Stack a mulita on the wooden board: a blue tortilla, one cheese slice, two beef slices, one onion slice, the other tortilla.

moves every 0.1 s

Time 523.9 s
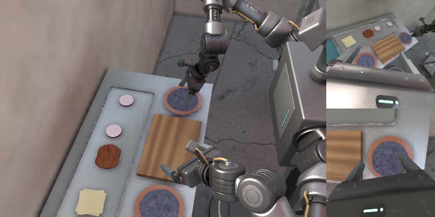C550 R515763492456590498497500600097e543669545 L507698374456560567582497557110e570690287

R500526501500500501460
R501519500500500500468
R500510500
hold
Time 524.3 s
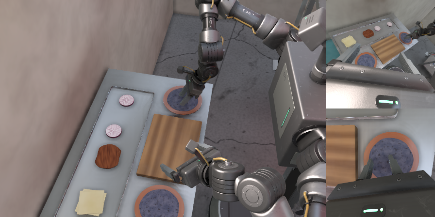C550 R515772492456590499497500600044e540677544 L507698374456560567582497557110e570690287

R500500500
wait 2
R501500500
R502502500
R503503500
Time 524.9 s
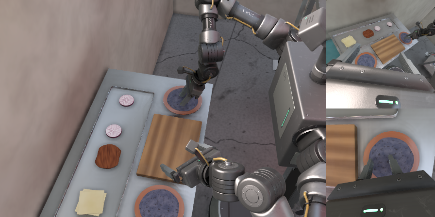C550 R516772492456590499497500600044e540677544 L507698374456560567582497557110e570690287

R502505500
R501505500
R500506500
R500505500
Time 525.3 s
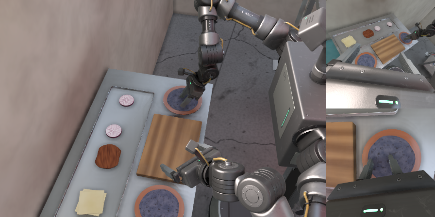C550 R516775492456590499497500600044e539679544 L507698374456560567582497557110e570690287

R500505500
R500505500
R500506500
R500506500
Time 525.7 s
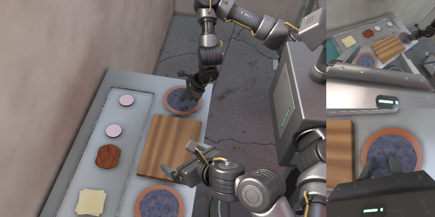C550 R516776492455590499497500600044e539681544 L507698374456560567582497557110e570690287

R500506500e498502497
R500500500e500500500
hold
hold
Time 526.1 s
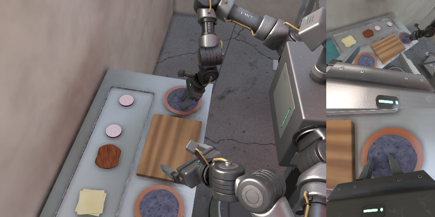C550 R516776492456590499497500600044e539681544 L507698374456560567582497557110e570690287

hold
hold
hold
R500502500
R500503500
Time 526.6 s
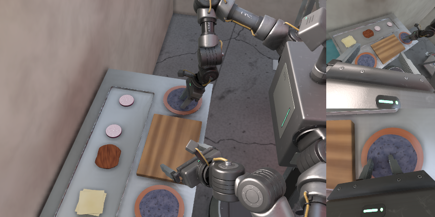C550 R516776492455589499497500600044e539681544 L507698374456560567582497557110e570690287

hold
R500503501500500500490
R500503501500500500490
R500503501500500500490
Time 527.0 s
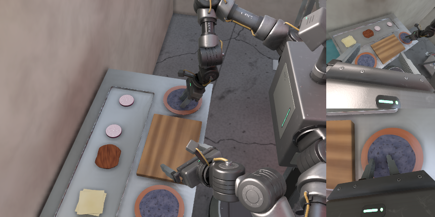C550 R516776492455589499497500600035e538681544 L507698374456560567582497557110e570690287

R500503500500500499490
R500503500500500499490
R500503500500500500490
R500503500500500500490
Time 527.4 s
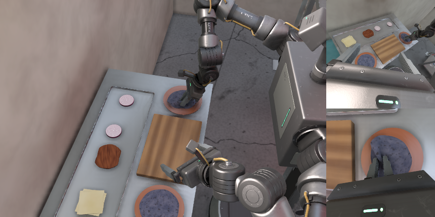C550 R516776492455589499497500600015e538681544 L507698374456560567582497557110e570690287

R500503500500500500492
hold
R500503500500500499497
hold
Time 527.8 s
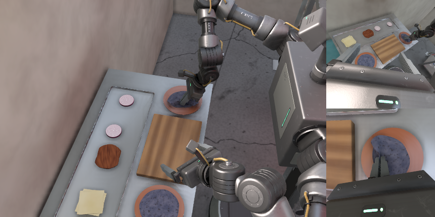C550 R516776492455589499497500600003e538681543 L507698374456560567582497557110e570690287

hold
hold
hold
R500492501500499500509 L486505498499494498497
R500480500 L473511495498488496500
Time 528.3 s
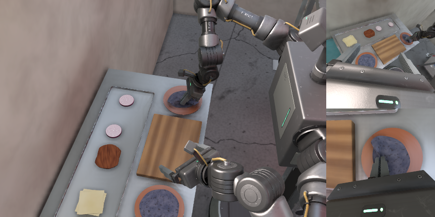C550 R516775492455589499496500600003e539680544 L504699374454561564580497560110e570690287

R499463499 L463516493497484494500
R498454497500498500500 L461518492496483494497
R494447489500493501500e520459505 L461519491496482494500
R490449479500487501500e518466503 L462520492496482495497e479488515
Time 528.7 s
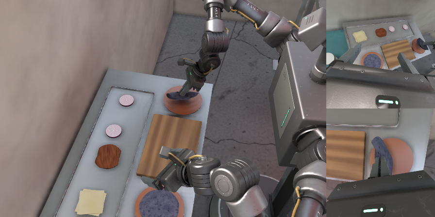C550 R515757490455589496490500600004e544667545 L489706371446568550564494577102e560688293

R482460466500484502500e508478493 L462522492496481494500e481484514
R475475455499483502500e495492483 L463522491496481494497e481483516
R470489448499483502500e485503474 L463524491497481494500e480485518
R469497445499483502500e482509471 L464526491497481494497e478488520
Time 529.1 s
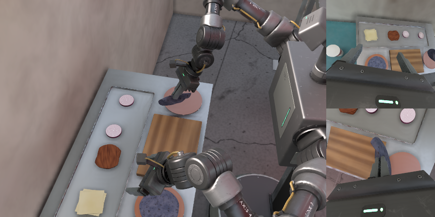C550 R505747472455588485468500595004e544662540 L475715368442574533542493590096e552682299

R471504445499483502500e481514469 L467529492496481495500e477491522
R473507445499484503500 L470530492496482495497e477490523
R480510447499488502500 L472531493496482494500e476493524
R488513452499493502500 L475533493496482494497e475497526
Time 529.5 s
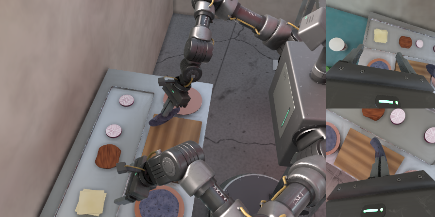C550 R495750452457587476451500587004e537667526 L463726365442580515519495598090e544679308

R500516459 L479538493496481494500e476498527
R509518468 L483539493496482495497e478499526
R515517473 L488539496497485496500e481504521
R517518475 L493540498498489497497
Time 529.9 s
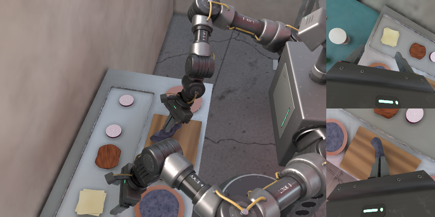C550 R498756440456586475450500587004e533671513 L457740363446584500498499600087e535679318

R516518475 L497536498499494498500
R515519474 L499530498500497499497
R514521476 L500518499
R513522480 L501507500500500500497
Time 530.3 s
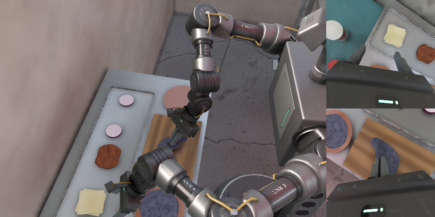C550 R503764430456586475450499587004e530676502 L456752362448585496492500600081e532684320

R509521489
R503518497 L500499501500501500497
R499516502 L500499501
R498516503 L500500501500500500497
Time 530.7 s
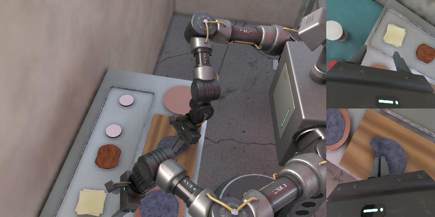C550 R505771427456586475450500587004e529681498 L456752362448585497493500600075e532685320

R499512502
R500507501500500500540 L500499500500500500497
R500503501500500500540
R500504501500500500540 L500500500500500500497
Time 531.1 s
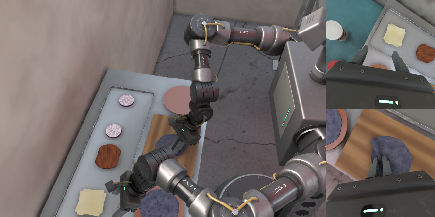C550 R505774428456586475450500587019e528684498 L456752362448585497493500600066e532684320

R500504500500500500534
L499501500500500500497
R501504499501499499500
L500500499500500500497
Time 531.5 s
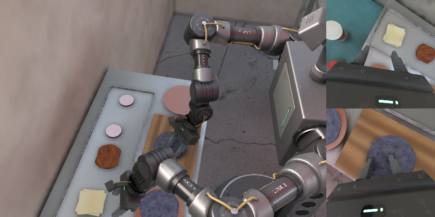C550 R505774428456586475450500587045e528684499 L456752363447585496493500600060e532685320

hold
L500500500500500500497
hold
L500500500500500500497
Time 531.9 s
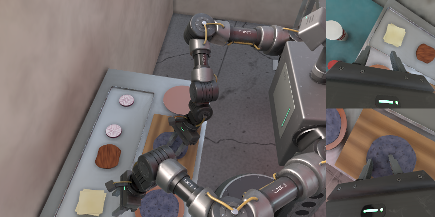C550 R505774428456586475450500587045e528684499 L456752363447585496493500600057e532685320

hold
L499500499500500500497
hold
L499500499500500500497
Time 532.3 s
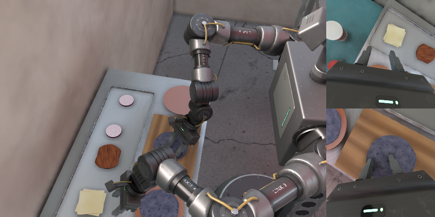C550 R505774428456586475450500587045e528684499 L456752362447585496493500600051e532685320

L500501500
L500501500500500500497
hold
L500500500500500500497
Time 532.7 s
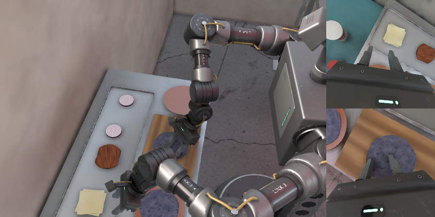C550 R505774428456586475450500587045e528684499 L456752362447585496493500600042e532685320

R502501499 L498500500500500500491
R502489500 L492502504500501500500
R501476505500501499500 L485505509500502500500
R500464518500504500500 L479506514500503501500
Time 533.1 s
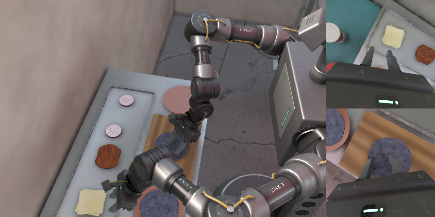C550 R505768429456587475451500587046e529681500 L452753364448585497494500600036e530685322

R501465533500507499540e510467524 L476506517500503502500
R501470545501510499540 L473507519500503502500
R501478551501511499540 L471509520500504502500
R500483555501511499540 L470511520500504502500
